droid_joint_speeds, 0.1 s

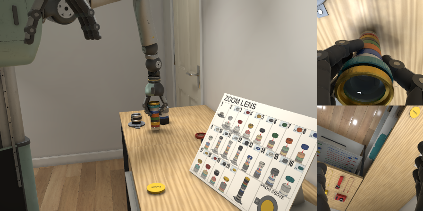R joints 135 -2 -115 82 -71 48 81, 515 45 1348, 0 0 -100, 0 100 0, 126, tips 0 -75 145, 23 74 147, 0 74 147, -23 74 147. L joints -9 109 -93 96 12 13 -47, 29 684 947, 0 -1 -100, 75 66 -1, 37, tips 0 24 144, 23 -18 145, 0 -31 147, -23 -19 145. Torso joints 920. Base. Camera 1231 -270 1363, -75 61 -24, 64 77 -5

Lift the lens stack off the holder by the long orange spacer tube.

[0.00, 0.00, 0.00, 0.00, 0.00, 0.00, 0.00, 0.00, 0.000, 0.000, 0.000, 0.000, 0.000, 0.000, 0.000, 0.000, 0.000, 0.000, 0.000, 0.000, 0.00, -0.02, 0.01, -0.03, -0.01, 0.02, 0.00, 0.83, 0.000, 0.000, 0.000, 0.000, 0.000, 0.000, 0.000, 0.000, 0.000, 0.000, 0.000, 0.000, 0.000, 0.000, 0.000, 0.00]
